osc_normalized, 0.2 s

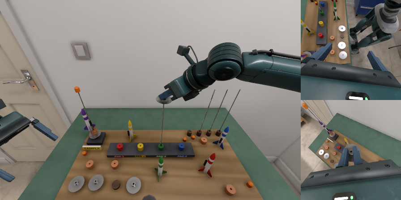R 475 -54 346, 50 50 -71, 70 -71 0, 15. L 310 321 258, -19 -68 -70, -96 26 1, 110. Base. Head 0 35. Camera 117 -1 576, 82 -1 -57, -1 -100 0

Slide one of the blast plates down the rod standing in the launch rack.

[-0.006, 0.000, -0.090, 0.000, 0.000, 0.000, 0.99, 0.000, 0.000, 0.000, 0.000, 0.000, 0.000, -1.00, 0.000, 0.000, 0.000, 0.000, 0.000]
